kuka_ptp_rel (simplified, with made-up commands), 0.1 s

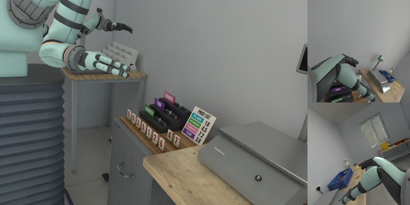R joints 141 81 124 144 114 134 34, 173 -594 1140, 87 -43 -23, -40 -90 16, 81, tips 13 -10 103, 18 89 104, 3 90 105. L joints 36 37 -14 105 107 -56 62, 495 71 1175, -22 -96 -19, -97 23 -4, 81, tips 13 10 103, 18 -89 104, 3 -89 105. Torso joints 323. Base. Camera -108 -1126 1276, 55 76 -34, 83 -55 11

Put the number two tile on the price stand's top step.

R: PTP_REL {A1 0.00, A2 -0.03, A3 -0.06, A4 0.13, A5 -0.22, A6 0.27, A7 -0.16}
L: PTP_REL {A1 -0.09, A2 0.05, A3 0.08, A4 0.07, A5 0.10, A6 -0.02, A7 -0.05}
SET_base({forward 9.4, left -28.3, turn_left -3.13})
